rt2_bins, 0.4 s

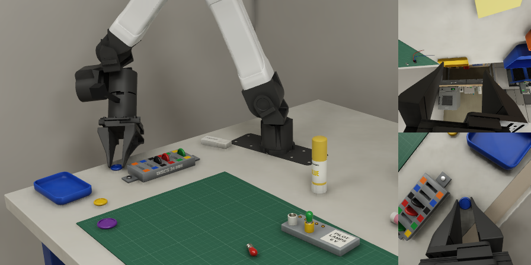R 318 -483 814, 44 37 -82, 64 -77 0, 23. L 316 333 925, 62 -22 -75, 49 86 15, 75. Camera 1028 450 1296, -66 -66 -35, -69 72 -5

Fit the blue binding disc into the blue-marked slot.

0 126 131 140 122 121 138 177 128 128 128 128 128 128 0
